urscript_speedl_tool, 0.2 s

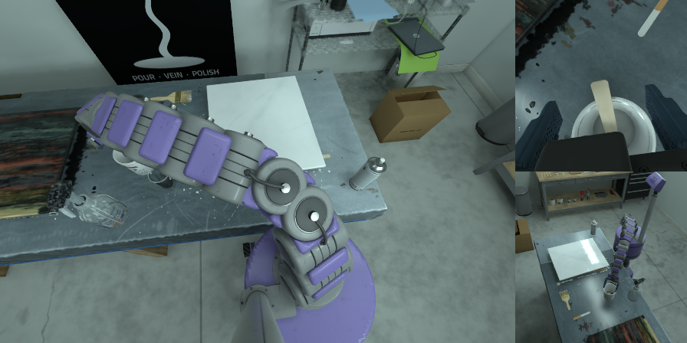R -511 615 443, -49 79 35, 58 0 81, 94. Base. Camera 806, 0 90 44, 100 0 0

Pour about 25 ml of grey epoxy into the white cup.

speedl(in_tool([-0.125, -0.025, -0.124, -0.17, 0.17, 0.18]), a=5)
rq_move(0)
set_base([0.000, 0.000, 0.00])
